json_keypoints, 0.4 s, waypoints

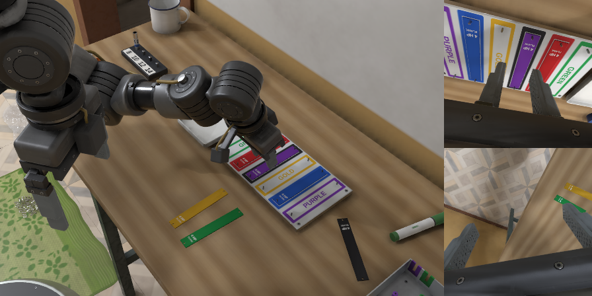R 457 9 274, 0 0 -100, 0 100 0, 110. L 646 312 64, 21 27 -94, -79 61 -1, 32. Camera 734 -327 746, -18 67 -72, 97 26 0
{"right": {"points": [456.7, 8.8, 394.4, 456.6, -56.4, 274.5, 456.7, 73.6, 274.4]}, "left": {"points": [620.0, 279.6, 176.5, 625.2, 328.0, 63.8, 666.3, 296.5, 64.1]}}

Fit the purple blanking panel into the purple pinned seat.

{"right": {"points": [457.0, 8.3, 394.4, 456.9, -56.8, 274.4, 457.1, 73.2, 274.3]}, "left": {"points": [611.5, 283.5, 172.8, 616.4, 332.0, 60.1, 657.5, 300.5, 60.2]}}
